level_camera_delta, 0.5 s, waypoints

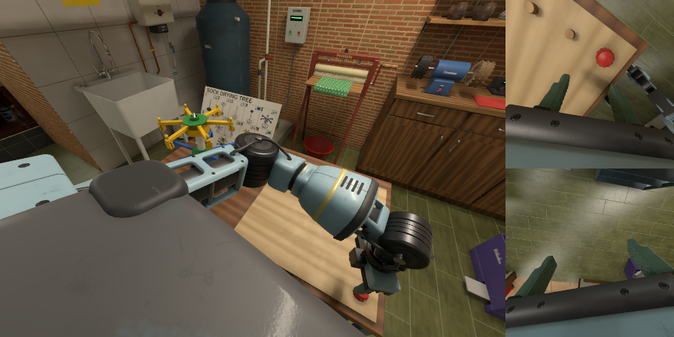R 517 227 -85, 0 100 1, 15 -1 99, 110. L 264 513 153, 2 100 4, -19 4 -98, 61. Base. Head 39 44. Camera 1424, 0 69 72, 100 0 0

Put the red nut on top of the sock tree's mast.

R500500500 L527522472495509502500 E500500
